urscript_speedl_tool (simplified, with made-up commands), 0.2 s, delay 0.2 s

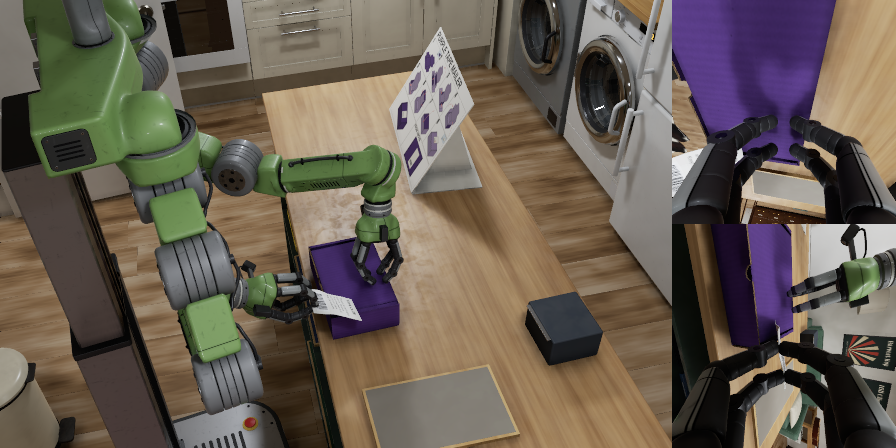R -112 1109 1040, 86 44 27, 43 -90 8, 0, tips 19 -11 142, 18 2 140, -18 6 141, -18 -6 141. L 27 1151 1147, -4 96 -28, 96 12 26, 12, tips 18 13 146, 18 -15 146, -18 -15 146, -18 15 146. Base. Camera 2112, -4 66 75, 100 5 0

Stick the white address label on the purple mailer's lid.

right: speedl(in_tool([0.000, 0.000, -0.004, 0.00, -0.05, -0.02]), a=5)
right: rq_move(212)
right: set_thumb([0.000, -0.011, 0.005])
right: set_index([0.000, 0.030, 0.008])
right: set_middle([0.000, 0.027, 0.008])
right: set_ring([0.005, -0.012, 0.005])
left: speedl(in_tool([0.000, 0.000, 0.000, 0.00, 0.00, 0.00]), a=5)
left: rq_move(188)
left: set_thumb([0.000, 0.000, 0.000])
left: set_index([0.000, 0.000, 0.000])
left: set_middle([0.000, 0.000, 0.000])
left: set_ring([0.000, 0.000, 0.000])
set_base([0.002, 0.000, 0.00])
